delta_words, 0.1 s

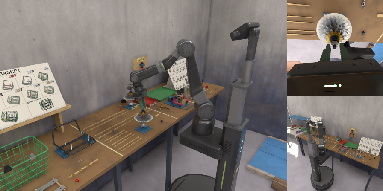R -8 634 1341, 22 97 -13, 52 -1 85, 25. Base. Camera 812, 0 38 93, 100 1 0

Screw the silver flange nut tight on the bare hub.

R right 0 tipaway 4 tipleft 6 B500500500
